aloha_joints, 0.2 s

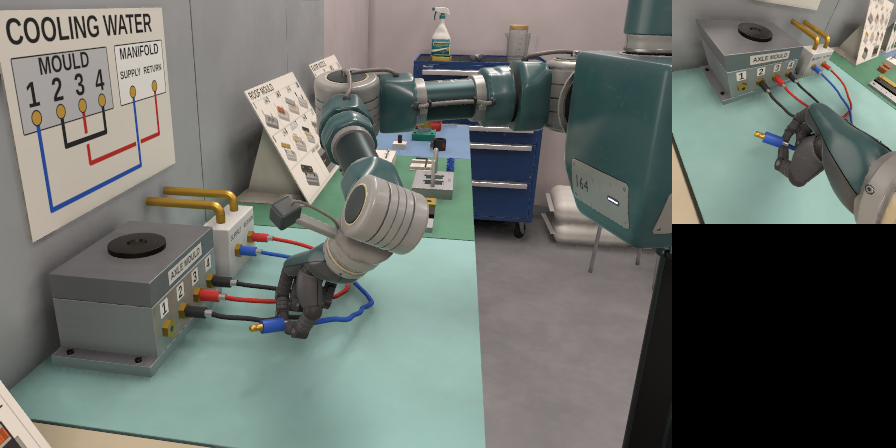R joints 88 8 -101 100 -119 112 -8, 511 43 67, 33 9 -94, 26 -97 -1, 0, tips 17 35 106, 19 55 108, 6 45 62, -10 43 56, -22 42 51. Torso joints 627. Base. Camera 532 715 456, -12 -93 -34, -99 12 0
[1.533, 0.133, -1.770, 1.742, -2.080, 1.952, -0.133, 0.00, 0.017, 0.035, 0.106, 0.019, 0.055, 0.108, 0.006, 0.045, 0.062, -0.010, 0.043, 0.056, -0.022, 0.042, 0.051, 0.627, 0.000, 0.000, 0.000]

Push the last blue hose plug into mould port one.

[1.519, 0.110, -1.745, 1.548, -2.027, 1.993, -0.089, 0.00, 0.018, 0.042, 0.103, 0.020, 0.048, 0.104, 0.006, 0.045, 0.062, -0.010, 0.043, 0.055, -0.022, 0.042, 0.051, 0.627, 0.000, 0.000, 0.000]
